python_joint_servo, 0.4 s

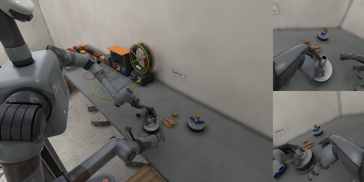R joints -18 18 -31 113 1 -25 74, 484 -59 911, 29 78 -55, 94 -35 0, 96, tips 17 -13 121, 29 106 123, 6 107 124, -13 40 66. L joints 37 57 -81 104 -5 -22 136, 521 37 902, -2 -71 -71, -99 -11 13, 21, tips 17 -20 124, 26 -70 125, 6 -44 69, -13 -41 61. Torso joints 769. Base. Camera 286 -588 1595, 21 80 -57, 96 -29 -6
right.servo_j([-0.311, 0.306, -0.543, 1.966, 0.022, -0.438, 1.288])
right.gripper.move(0.096)
right.move_thumb(0.017, -0.013, 0.121)
right.move_index(0.029, 0.106, 0.123)
right.move_middle(0.006, 0.107, 0.124)
right.move_ring(-0.013, 0.040, 0.066)
left.servo_j([0.654, 0.987, -1.422, 1.816, -0.084, -0.381, 2.369])
left.gripper.move(0.021)
left.move_thumb(0.017, -0.020, 0.124)
left.move_index(0.026, -0.070, 0.125)
left.move_middle(0.006, -0.044, 0.069)
left.move_ring(-0.013, -0.041, 0.061)
torso.move(0.769)
base.move(0.000, 0.000, 0.000)

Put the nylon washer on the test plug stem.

right.move_thumb(0.017, -0.013, 0.122)
right.move_middle(0.006, 0.107, 0.125)
left.servo_j([0.673, 1.013, -1.435, 1.846, -0.070, -0.389, 2.374])
left.gripper.move(0.024)
left.move_thumb(0.017, -0.017, 0.124)
left.move_index(0.026, -0.072, 0.125)
left.move_ring(-0.013, -0.041, 0.062)
